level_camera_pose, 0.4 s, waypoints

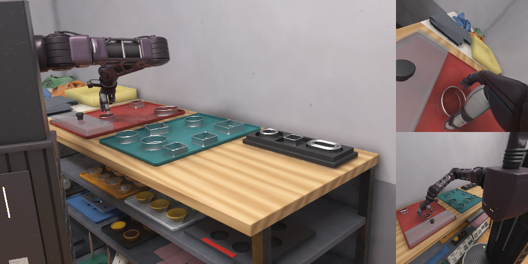R -393 382 1622, 0 100 0, -39 0 92, 75, tips 12 -5 105, 20 83 106, 5 83 105, -8 33 56, -18 33 50. Base. Camera 428, -2 29 96, 100 5 0
R402596656500600500461500592075t500500500i500500500m500500500r500500500l500500500 B500500500

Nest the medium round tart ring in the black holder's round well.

R402599656500600500461500592075t500499500
